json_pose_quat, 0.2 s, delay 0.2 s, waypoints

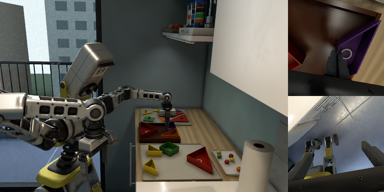R 312 -254 235, 0 0 -100, 0 -100 0, 110. L 294 625 51, 5 1 -100, 91 42 5, 2. Base. Camera 736 -854 697, -37 89 -27, 92 39 2
{"right": {"position": [0.312, -0.254, 0.235], "rotation": [0.000, -1.000, 0.000, 0.000], "gripper": 0.110}, "left": {"position": [0.294, 0.625, 0.051], "rotation": [0.018, 0.538, 0.842, 0.019], "gripper": 0.002}, "base": [0.000, 0.000, 0.000]}

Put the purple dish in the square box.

{"right": {"position": [0.312, -0.255, 0.235]}, "left": {"position": [0.294, 0.624, 0.047], "rotation": [0.019, 0.538, 0.842, 0.020], "gripper": 0.011}}
